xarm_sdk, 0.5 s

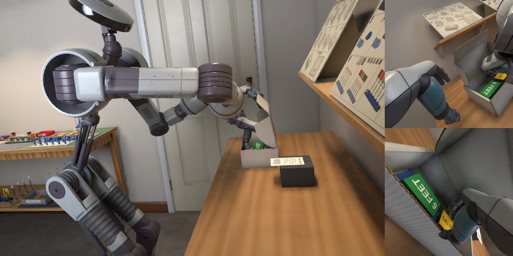R 650 162 41, 9 -49 -87, 100 4 8, 40, tips 21 23 153, 30 86 155, 5 81 155. L 619 445 177, 37 -24 -90, -83 34 -43, 93, tips 21 -1 153, 30 -114 155, 6 -115 155. Base. Camera 706 -1168 495, -24 94 -23, 97 22 -13
right.set_servo_cartesian([649.6, 161.9, 40.6, 175.0, 29.6, 89.9])
right.set_gripper_position(283)
right.move_thumb(21.2, 23.5, 153.5)
right.move_index(30.1, 85.6, 155.0)
right.move_middle(5.4, 81.3, 154.8)
left.set_servo_cartesian([618.5, 445.5, 176.7, -154.3, -4.1, -114.4])
left.set_gripper_position(661)
left.move_thumb(21.5, -1.4, 153.3)
left.move_index(30.1, -114.2, 154.8)
left.move_middle(5.9, -114.5, 154.6)
base.move(0.0, 0.0, 0.0)

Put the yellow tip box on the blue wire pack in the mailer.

right.set_servo_cartesian([641.2, 165.5, 78.2, 174.5, 29.3, 89.4])
right.set_gripper_position(354)
right.move_thumb(21.1, 17.7, 153.5)
right.move_index(30.1, 92.4, 155.0)
right.move_middle(5.3, 88.7, 154.7)
left.set_servo_cartesian([642.6, 441.1, 171.3, -151.9, -19.5, -111.9])
left.set_gripper_position(535)
left.move_thumb(21.5, -10.6, 153.3)
left.move_index(30.0, -103.8, 154.8)
left.move_middle(6.0, -103.9, 154.6)
base.move(-0.2, 0.1, 0.0)
